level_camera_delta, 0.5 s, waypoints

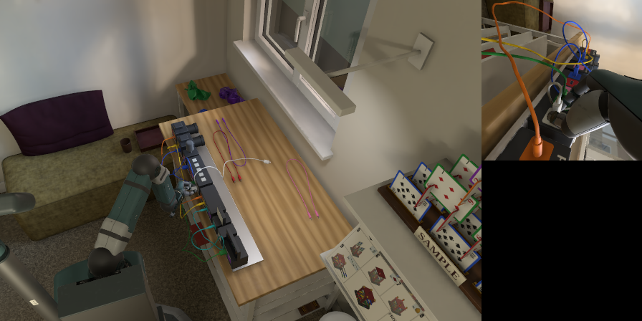R -169 1509 1134, 75 54 39, -46 1 89, 0, tips 23 42 121, 15 69 126, 7 45 62. Base. Camera 2351, 3 75 66, 100 -4 0

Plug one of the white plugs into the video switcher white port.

R497502504501499500500t498531483i509455477m500499501 B500500499
